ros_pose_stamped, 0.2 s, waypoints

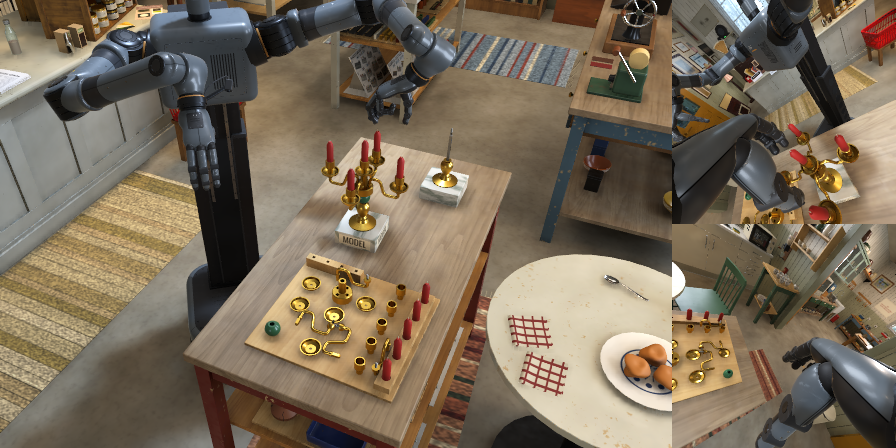R 602 -25 428, 0 0 -100, 100 0 0, 96, tips 17 -13 122, 29 106 123, 6 107 125, -18 107 121. L 446 458 413, 1 0 -100, 41 91 1, 62, tips 17 -7 124, 27 -86 125, 6 -86 125, -13 -40 67. Base. Camera 1793 -2 1205, -76 17 -63, 23 97 0
right_pose: {position: {x: 0.6022, y: -0.0255, z: 0.4277}, orientation: {x: 0.707, y: 0.707, z: 0.000, w: 0.003}}
right_gripper: {position: 0.0960}
right_thumb: {thumb_x: 0.0169, thumb_y: -0.0127, thumb_z: 0.1219}
right_index: {index_x: 0.0291, index_y: 0.1060, index_z: 0.1235}
right_middle: {middle_x: 0.0056, middle_y: 0.1070, middle_z: 0.1246}
right_ring: {ring_x: -0.0180, ring_y: 0.1068, ring_z: 0.1211}
left_pose: {position: {x: 0.4455, y: 0.4585, z: 0.4127}, orientation: {x: 0.211, y: 0.977, z: 0.003, w: 0.003}}
left_gripper: {position: 0.0620}
left_thumb: {thumb_x: 0.0171, thumb_y: -0.0074, thumb_z: 0.1236}
left_index: {index_x: 0.0271, index_y: -0.0861, index_z: 0.1249}
left_middle: {middle_x: 0.0056, middle_y: -0.0856, middle_z: 0.1249}
left_ring: {ring_x: -0.0131, ring_y: -0.0401, ring_z: 0.0666}
base: {forward: 0.0000, left: 0.0000, turn_left: 0.000}

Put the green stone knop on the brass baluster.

right_pose: {position: {x: 0.6060, y: -0.0289, z: 0.4258}, orientation: {x: 0.707, y: 0.707, z: 0.000, w: 0.000}}
left_pose: {position: {x: 0.4501, y: 0.4551, z: 0.4119}, orientation: {x: 0.212, y: 0.977, z: 0.004, w: 0.001}}
left_thumb: {thumb_x: 0.0177, thumb_y: -0.0071, thumb_z: 0.1236}
left_index: {index_x: 0.0269, index_y: -0.0863, index_z: 0.1248}
left_middle: {middle_x: 0.0056, middle_y: -0.0858, middle_z: 0.1249}
left_ring: {ring_x: -0.0131, ring_y: -0.0401, ring_z: 0.0668}
base: {forward: 0.0177, left: -0.0008, turn_left: -0.092}
